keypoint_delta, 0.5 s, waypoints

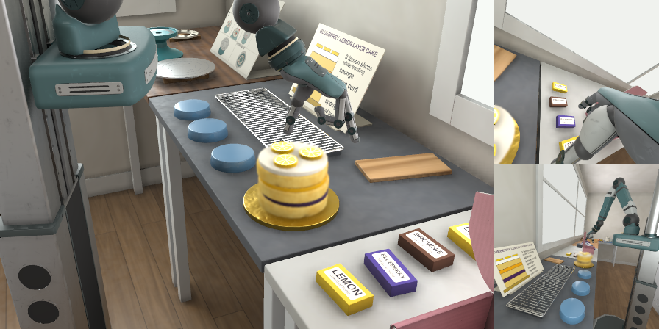R 125 372 838, 0 100 0, 94 0 -33, 72, tips 15 -12 123, 15 106 124, 6 43 74. Camera 1469, -1 46 89, 100 1 0

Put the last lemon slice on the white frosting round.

done
